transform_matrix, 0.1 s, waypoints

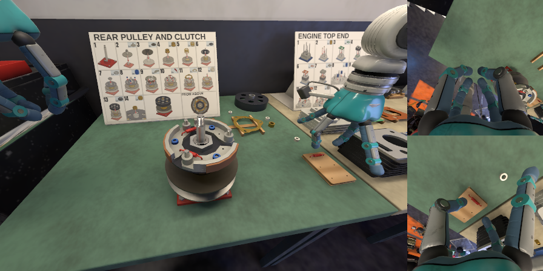R 358 -349 57, -4 0 -100, 0 -100 0, 43, tips 0 -28 124, 92 0 112, 0 28 123, -95 0 110. L 371 181 188, -1 -1 -100, 99 -13 0, 18, tips 0 15 123, 15 0 123, 0 -16 124, -15 0 123. Base. Head -9 38. Camera 162 -14 272, 78 -13 -62, -16 -99 0
right matrix: 0.999 0.001 -0.038 0.358 0.001 -1.000 0.001 -0.349 -0.038 -0.001 -0.999 0.057; gripper: 0.043; thumb: 0.000 -0.028 0.124; index: 0.092 0.000 0.112; middle: 0.000 0.028 0.123; ring: -0.095 0.000 0.110
left matrix: 0.135 0.991 -0.005 0.371 0.991 -0.135 -0.007 0.181 -0.008 -0.004 -1.000 0.188; gripper: 0.018; thumb: 0.000 0.015 0.123; index: 0.015 0.000 0.123; middle: 0.000 -0.016 0.124; ring: -0.015 0.000 0.123
base: 0.000 0.000 0.000
head: -0.163 0.664

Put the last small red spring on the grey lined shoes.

right matrix: 0.999 0.001 -0.037 0.358 0.001 -1.000 0.001 -0.348 -0.037 -0.001 -0.999 0.033; index: 0.096 0.000 0.108; middle: 0.000 0.029 0.123; ring: -0.097 0.000 0.108
left index: 0.014 0.000 0.123; middle: 0.000 -0.015 0.124
